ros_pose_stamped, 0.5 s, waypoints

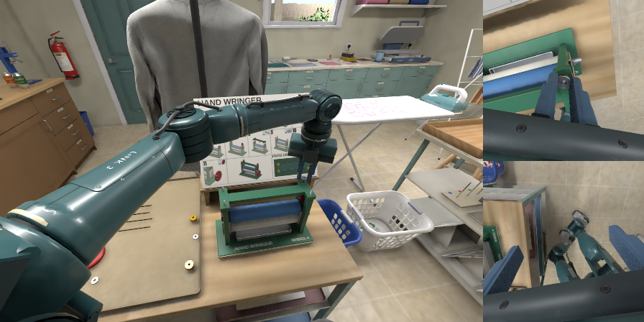R 337 -300 355, 0 0 -100, -69 -72 0, 110. L 568 16 211, 1 0 -100, 3 -100 0, 16. Base. Head 21 36. Camera 111 32 574, 75 29 -59, 36 -93 0
right_pose: {position: {x: 0.3366, y: -0.3000, z: 0.3553}, orientation: {x: 0.928, y: -0.373, z: 0.000, w: 0.000}}
right_gripper: {position: 0.1100}
left_pose: {position: {x: 0.5676, y: 0.0159, z: 0.2110}, orientation: {x: 1.000, y: 0.017, z: 0.003, w: 0.000}}
left_gripper: {position: 0.0165}
base: {forward: 0.0000, left: 0.0000, turn_left: 0.000}
head: {pan: 0.373, tilt: 0.637}

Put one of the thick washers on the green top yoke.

right_pose: {position: {x: 0.3364, y: -0.3004, z: 0.3550}, orientation: {x: 0.928, y: -0.373, z: 0.002, w: 0.000}}
left_pose: {position: {x: 0.5676, y: 0.0160, z: 0.1989}, orientation: {x: 1.000, y: 0.010, z: -0.002, w: -0.001}}
left_gripper: {position: 0.0000}
base: {forward: 0.0000, left: -0.0003, turn_left: 0.000}
